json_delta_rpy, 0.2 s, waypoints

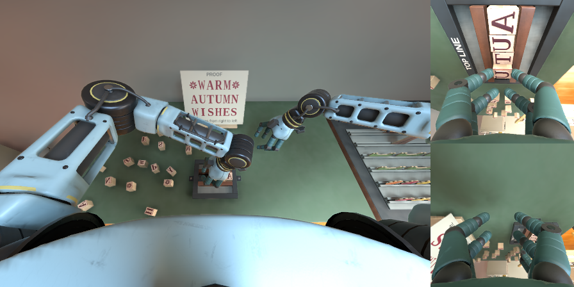R 411 -188 92, -1 39 -92, -100 -4 0, 39, tips 19 -28 131, 19 27 131, -19 27 131, -19 -27 131. L 286 25 57, 1 40 -92, -100 0 -2, 25, tips 18 21 131, 19 -21 131, -19 -14 129, -19 11 129. Base. Head 0 60. Camera 120 -2 585, 50 0 -87, 0 -100 0

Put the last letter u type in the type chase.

{"right": {"rotation": {"roll": -0.1, "pitch": 0.0, "yaw": 0.0}, "thumb": {"thumb_x": 0.0, "thumb_y": -0.1, "thumb_z": 0.0}, "index": {"index_x": 0.0, "index_y": 0.4, "index_z": 0.1}, "middle": {"middle_x": 0.0, "middle_y": 0.4, "middle_z": 0.1}, "ring": {"ring_x": 0.0, "ring_y": -0.3, "ring_z": 0.1}}, "left": {"position": {"x": -0.1, "y": -1.9, "z": -7.8}, "rotation": {"roll": -0.1, "pitch": 0.0, "yaw": 0.0}, "grip": 0.10, "thumb": {"thumb_x": 0.0, "thumb_y": -5.5, "thumb_z": -1.6}, "index": {"index_x": 0.0, "index_y": 8.9, "index_z": -2.5}, "middle": {"middle_x": 0.0, "middle_y": 0.3, "middle_z": -0.1}, "ring": {"ring_x": 0.0, "ring_y": -0.4, "ring_z": -0.6}}, "base": {"forward": 0.0, "left": -0.1, "turn_left": 0.0}, "head": {"pan": 0.1, "tilt": 0.0}}
